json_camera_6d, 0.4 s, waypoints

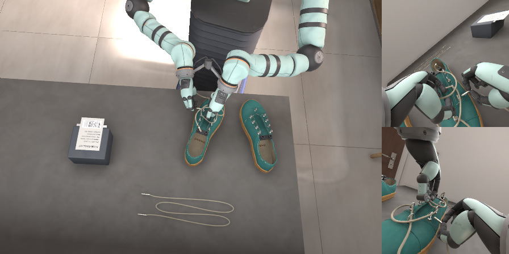R 15 -63 1068, 32 78 53, -27 62 -74, 0, tips 15 31 91, 16 43 92, 5 37 56. L 61 -62 1038, -25 22 94, 23 -93 28, 7, tips 15 -25 90, 15 -53 92, 5 -36 62. Base. Camera 1014, 6 -39 -92
{"right": {"position": [0.015, -0.063, 1.068], "rotation": [0.907, -0.091, -0.411, -0.272, 0.617, -0.738], "gripper": 0.000, "thumb": [0.015, 0.031, 0.091], "index": [0.016, 0.043, 0.092], "middle": [0.005, 0.037, 0.056]}, "left": {"position": [0.061, -0.062, 1.038], "rotation": [-0.940, -0.287, -0.187, 0.230, -0.933, 0.277], "gripper": 0.007, "thumb": [0.015, -0.025, 0.090], "index": [0.015, -0.053, 0.092], "middle": [0.005, -0.036, 0.062]}, "base": [0.000, 0.000, 0.000]}

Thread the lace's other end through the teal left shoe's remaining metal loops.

{"right": {"position": [0.029, -0.060, 1.064], "rotation": [0.907, -0.091, -0.411, -0.272, 0.618, -0.738], "gripper": 0.000, "thumb": [0.015, 0.035, 0.089], "index": [0.016, 0.040, 0.090], "middle": [0.005, 0.037, 0.055]}, "left": {"position": [0.061, -0.061, 1.038], "rotation": [-0.940, -0.287, -0.187, 0.230, -0.933, 0.277], "gripper": 0.007, "thumb": [0.015, -0.025, 0.091], "index": [0.015, -0.054, 0.092], "middle": [0.005, -0.036, 0.062]}, "base": [0.000, 0.000, 0.000]}
